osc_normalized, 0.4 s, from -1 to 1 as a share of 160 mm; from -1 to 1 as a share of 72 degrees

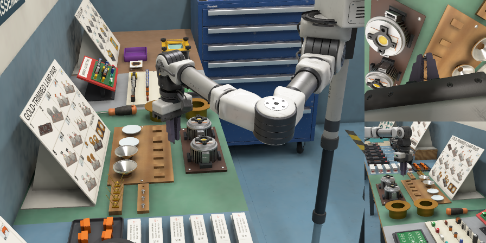R 658 -15 88, 0 -1 -100, 83 56 -1, 8. Base. Camera 766 1242 741, -10 -90 -43, -99 12 -2

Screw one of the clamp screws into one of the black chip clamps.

[-0.260, -0.328, 0.078, 0.004, 0.001, 0.644, 1.00, 0.000, 0.000, 0.000]
